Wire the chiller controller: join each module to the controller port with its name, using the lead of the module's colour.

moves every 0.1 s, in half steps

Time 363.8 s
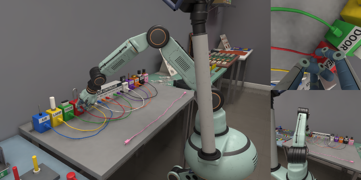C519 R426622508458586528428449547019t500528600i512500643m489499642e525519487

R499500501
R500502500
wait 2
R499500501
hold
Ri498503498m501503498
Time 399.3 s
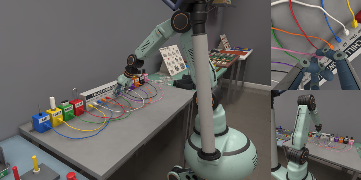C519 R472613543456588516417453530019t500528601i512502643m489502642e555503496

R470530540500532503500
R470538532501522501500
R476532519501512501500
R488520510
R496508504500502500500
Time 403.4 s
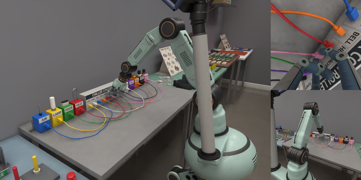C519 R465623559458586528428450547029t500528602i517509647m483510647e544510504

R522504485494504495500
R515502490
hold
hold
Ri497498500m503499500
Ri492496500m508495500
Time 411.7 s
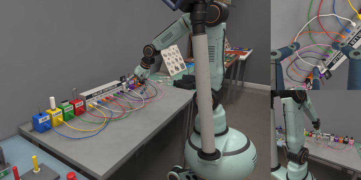C519 R500597534465591524425458551089t500448647i545526646m455526646e583495477

hold
hold
hold
hold
hold
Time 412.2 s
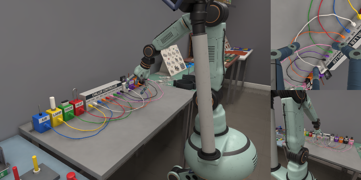C519 R500597535465591524425458551089t500448647i545526646m455526646e583495477

done
